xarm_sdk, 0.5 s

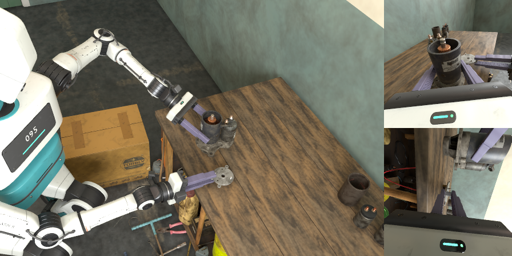R 614 264 37, 66 74 -15, 14 8 99, 21. L 559 409 104, 91 -16 -38, -18 -98 0, 75. Camera 771 -490 1141, -20 64 -74, 93 36 5
right.set_servo_cartesian([613.7, 264.5, 37.4, 98.8, -2.7, 137.9])
right.set_gripper_position(137)
left.set_servo_cartesian([558.9, 409.0, 103.6, -179.8, -67.7, -10.4])
left.set_gripper_position(501)

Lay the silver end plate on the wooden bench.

right.set_servo_cartesian([614.2, 265.5, 27.8, 98.9, -2.7, 137.9])
right.set_gripper_position(62)
left.set_servo_cartesian([559.4, 409.2, 101.6, -179.4, -67.7, -10.7])
left.set_gripper_position(420)
